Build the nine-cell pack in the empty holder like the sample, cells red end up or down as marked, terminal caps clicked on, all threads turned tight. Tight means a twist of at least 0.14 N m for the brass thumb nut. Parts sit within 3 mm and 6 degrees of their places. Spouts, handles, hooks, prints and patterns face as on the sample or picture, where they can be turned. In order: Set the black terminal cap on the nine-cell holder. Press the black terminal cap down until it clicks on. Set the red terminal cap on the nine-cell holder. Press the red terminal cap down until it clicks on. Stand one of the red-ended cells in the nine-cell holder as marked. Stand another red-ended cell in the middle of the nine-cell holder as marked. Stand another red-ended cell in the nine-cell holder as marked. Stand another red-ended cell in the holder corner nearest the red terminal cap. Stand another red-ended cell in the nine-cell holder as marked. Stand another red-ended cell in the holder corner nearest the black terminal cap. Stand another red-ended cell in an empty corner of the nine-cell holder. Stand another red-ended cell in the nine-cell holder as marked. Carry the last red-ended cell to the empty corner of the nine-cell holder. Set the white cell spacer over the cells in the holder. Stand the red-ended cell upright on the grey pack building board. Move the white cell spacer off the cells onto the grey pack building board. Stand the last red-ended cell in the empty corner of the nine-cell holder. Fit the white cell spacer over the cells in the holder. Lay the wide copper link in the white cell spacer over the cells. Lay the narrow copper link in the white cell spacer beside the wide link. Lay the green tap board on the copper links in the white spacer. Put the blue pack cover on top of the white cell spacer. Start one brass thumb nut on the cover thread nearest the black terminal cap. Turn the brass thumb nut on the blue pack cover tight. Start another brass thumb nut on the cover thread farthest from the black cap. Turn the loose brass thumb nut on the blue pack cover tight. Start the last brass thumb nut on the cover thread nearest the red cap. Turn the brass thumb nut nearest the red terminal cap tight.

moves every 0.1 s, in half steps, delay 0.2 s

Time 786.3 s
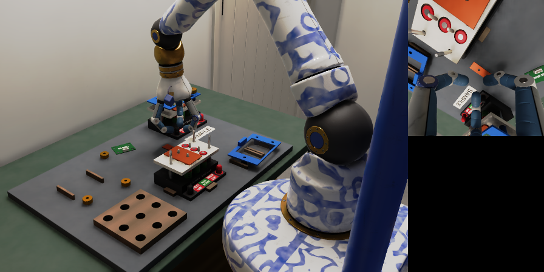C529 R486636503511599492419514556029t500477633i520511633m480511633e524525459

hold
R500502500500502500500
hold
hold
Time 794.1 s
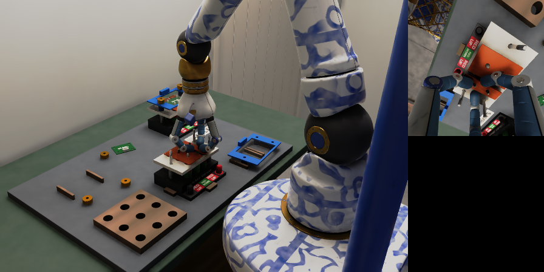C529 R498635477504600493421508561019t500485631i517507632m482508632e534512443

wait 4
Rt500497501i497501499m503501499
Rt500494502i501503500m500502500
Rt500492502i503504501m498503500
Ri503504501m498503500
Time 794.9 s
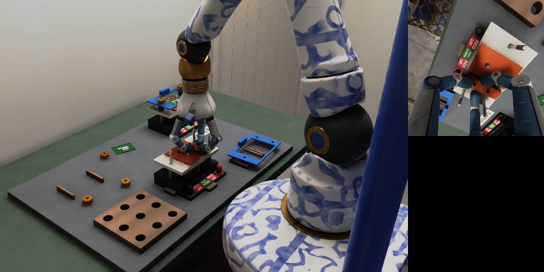C529 R498635477504600493421508561020t500484631i517507632m482508633e534512443

Ri503503501
Ri503503501
hold
Ri503503501
R500498500i503503501
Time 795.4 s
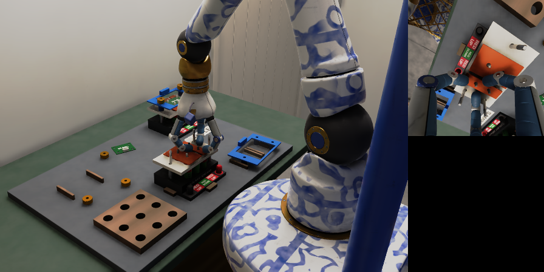C529 R498634477504600493421508561029t500477633i519511632m480511633e535512443

R500496500
R499490498
R499486498
R500486500i500499500
R501490502i499498500
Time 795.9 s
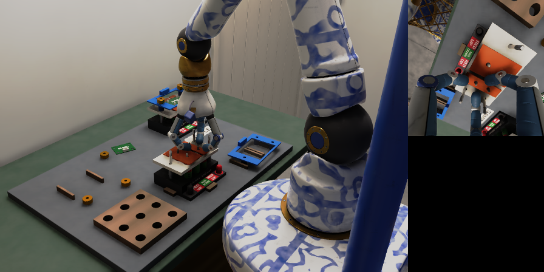C529 R498633477504600493421508561031t500477633i521513633m480511633e535511442

R500492500
R500494500
Ri499500500
hold
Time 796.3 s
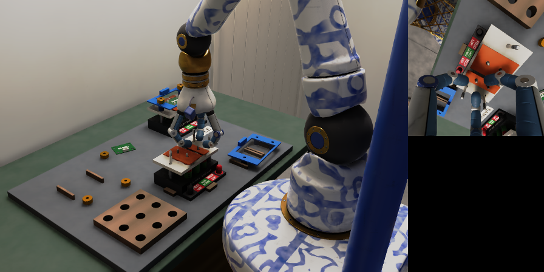C529 R498631477504600493421508561030t500477633i521512633m480511633e536510441

hold
R500478500t500496500i503502500m497502500
R495458503500496500500t500491500i508504500m492505500
R477450515501482502500t500490502i509505502m491505502
R453458533501464504500
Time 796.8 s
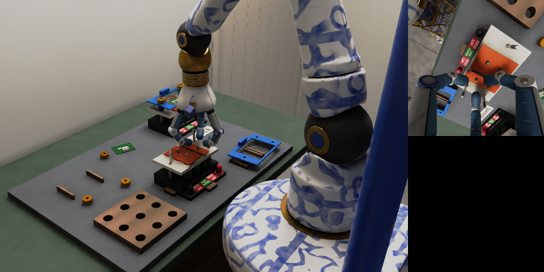C529 R498629477504600493421508561031t500476633i520512633m480512633e537510440

R432496549501448504500
R418536558501438504500
R412556560502436506500
R414558559503436508500
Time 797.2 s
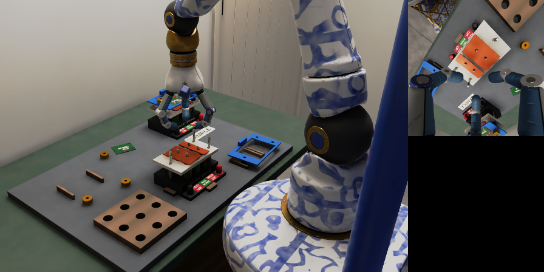C529 R489622483504600494409506540050t500467635i529517635m471516634e535511442

R415558560504434507500
R413558561504434507500
R417556556504438507500
R426550551503444505500
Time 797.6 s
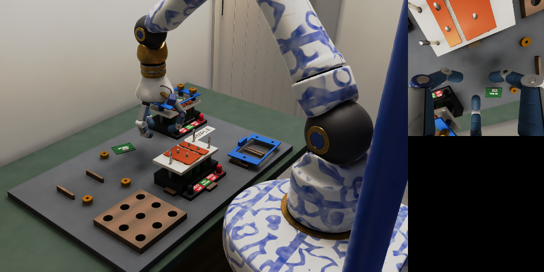C529 R470634497503600497400502492051t500466635i529517635m471517635e522525458

R448536537505460504500
R469522522505476504500
R483512511502488503500
R490508507501492502500
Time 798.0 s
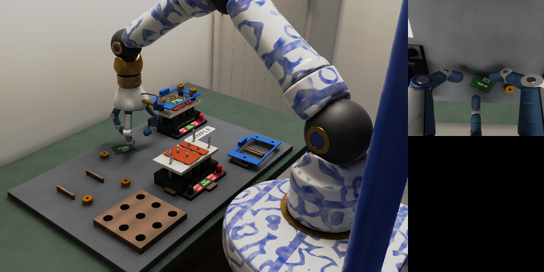C529 R455644507501600499411500454051t500466635i529517635m471517635e513541468

hold
R498500501
hold
hold
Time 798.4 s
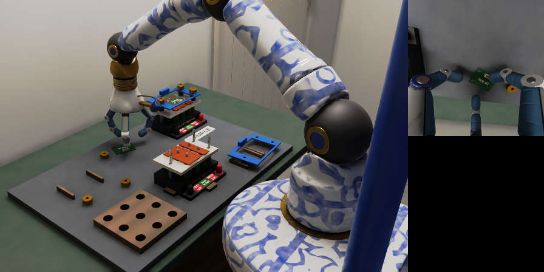C529 R452646509500600500415500448051t500466635i529517635m471517635e512544469

hold
hold
R502512499
R504522495500502500500
R502524496
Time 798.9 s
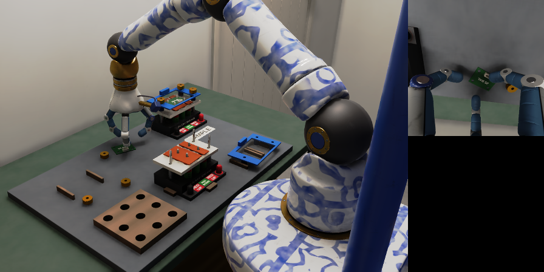C529 R452646509500600500415500448051t500466635i529517635m471517635e512544469

R500520500
R500516500
R500512500
R500508500
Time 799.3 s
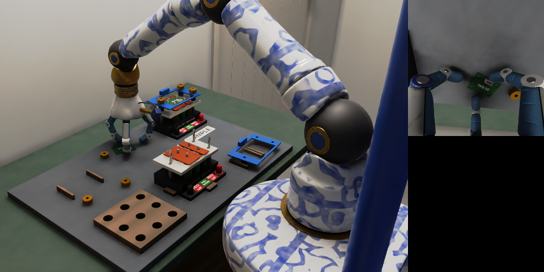C529 R453651509500600500414500449051t500466635i529517635m471517635e511546470

hold
hold
Rt500506498i495497498m504498498
R500506500
hold
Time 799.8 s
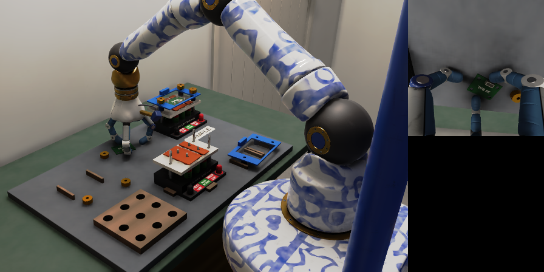C529 R453652509500600500414500449051t500466634i529517634m471517634e510547470

R502504499i496498500m504498500
R503504501i499500500m501500500
Rt500497501m501500500
Ri497498499m503499499
Rt500499500i494497498m506497498
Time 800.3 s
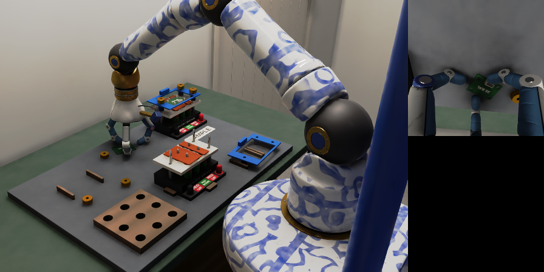C529 R452652509499600500414500449044t500471633i526515633m473515633e510547470

hold
R503500501t500502499i492496498m508496498
R503496501
R500488500t500502499
R500482500t500501499
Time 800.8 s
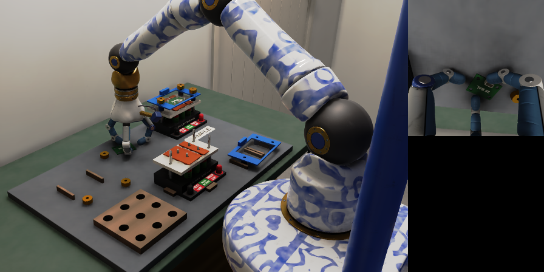C529 R453652509500600500414500449043t500471633i526513633m473514633e510547470

R502480499i493499497
hold
R500496500
hold
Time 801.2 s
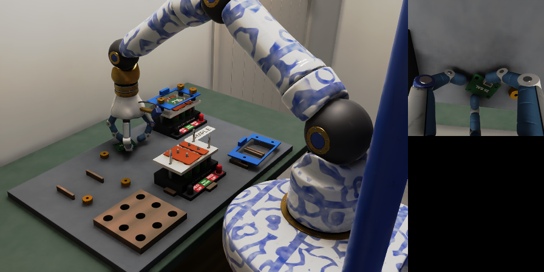C529 R453649509500600500414500449041t500473631i526511633m473513633e511545470

R502496499
R503482498
R507468496500498500500
R518458488500496500500
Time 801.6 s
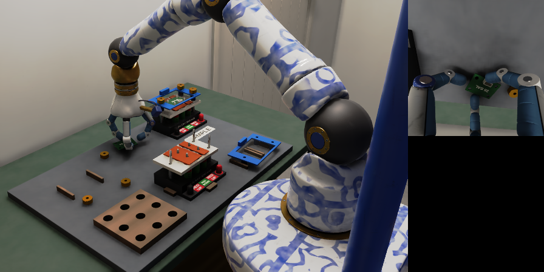C529 R453649509500600500414500449041t500473631i526511633m473513633e511544470

R531452478500492500500
R547454467500488500500
R558462460500486500500
R563468457499486498500
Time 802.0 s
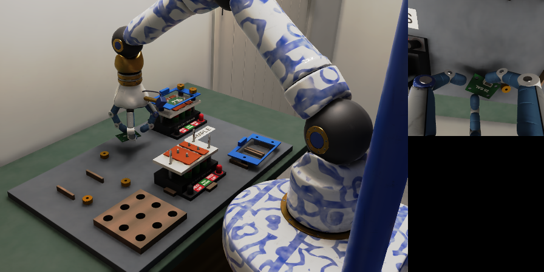C529 R457640506499600500416500446041t500473631i526511633m473513633e516537467

R561470455499484498500
R561470455499484498500
R563470454499484498500
R564472456499484498500
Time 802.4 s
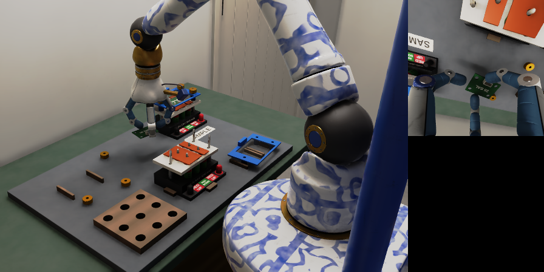C529 R471632496499600501423500436041t500473631i526511633m473513633e529521457

R564472456499484498500
R564474456499486498500
R560482456497486499500
R551504464497488499500
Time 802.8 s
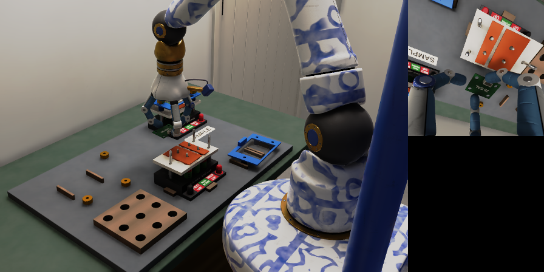C529 R484626487499600501431500428041t500473631i526511633m473513633e537514449

R537520473499490498500
R518520488
R505514497499498498500
R502512499
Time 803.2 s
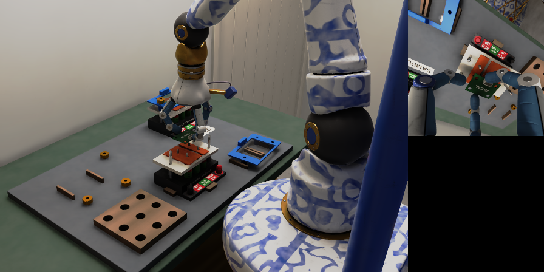C529 R495626479499600501437500422041t500473631i526511633m473513633e543509442

R502510499
R500506500
hold
R500500500
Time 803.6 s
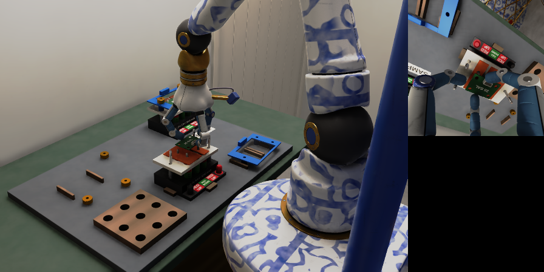C529 R496629478500600500438500421041t500473631i526511633m473513633e543510443

hold
R500500500
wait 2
R498504497499502503500
R497508495499504506500
R498508494499506506500
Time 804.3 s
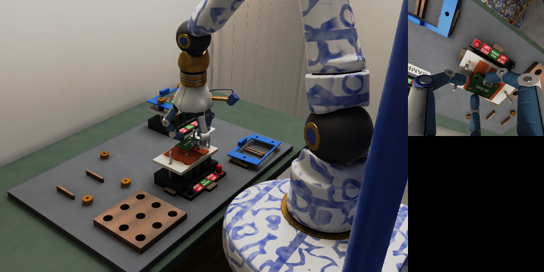C529 R496630478500600500438500421041t500473631i526511633m473513633e542510444

R501506497
R500506500499500503500
hold
R500504500
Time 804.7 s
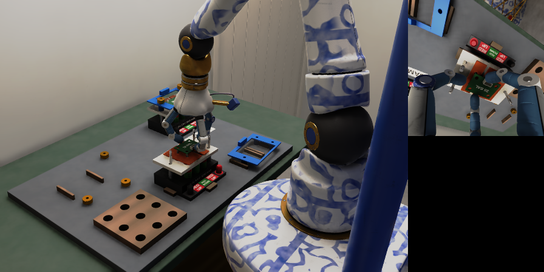C529 R495631477497600500436498423041t500473631i526511633m473513633e543510444

hold
R500504500
R500508500
R500510500
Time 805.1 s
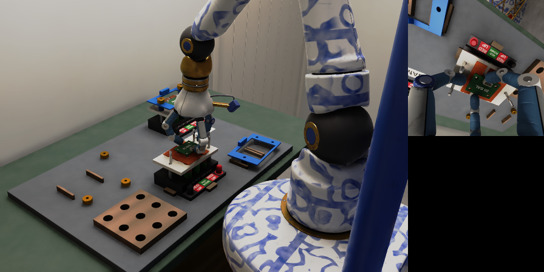C529 R495632477496600499436497423041t500473631i526511633m473513633e543510445

R500510500
hold
R500500500
hold
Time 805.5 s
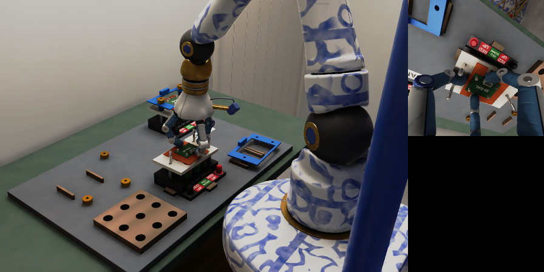C529 R495634477496600499436497423041t500473631i526511633m473513634e542511446

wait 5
Rt500499500i494500498m507499497
Rt500497502i498502500m503501499
R500498500t500494503i502505502m499503501
Rt500494503i504505502m498504501
Ri504506502m497504501
Ri504505502m498502501
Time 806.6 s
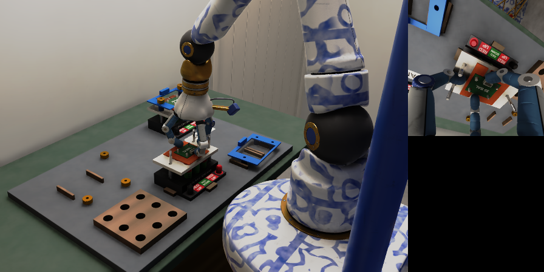C529 R495634477496600499436497423043t500470633i526512633m473514634e542511446

hold
Ri503504502
Ri503503502
R500500500
R500496500i503503502
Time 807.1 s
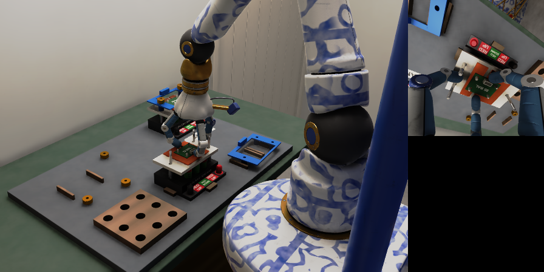C529 R495634477496600499436497423051t500466635i528517634m470517635e542511446

R500488500i503502502
R500486500
R500488500i499498499
R500492500
